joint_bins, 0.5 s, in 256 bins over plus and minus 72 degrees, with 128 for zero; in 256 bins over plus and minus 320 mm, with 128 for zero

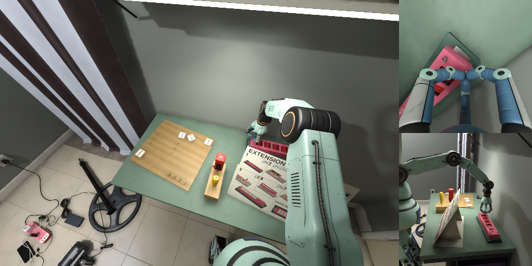R joints -4 64 62 0 49 -7, 642 49 66, 1 0 -100, 98 19 1, 3, tips 0 -10 133, 9 4 133, -7 4 132. Torso joints 319. Base. Camera 40 231 803, 58 17 -79, 29 -96 0

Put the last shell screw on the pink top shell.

128 129 128 128 128 128 0 128 128 128 128 128 128 128 128 128 128 128 128 128
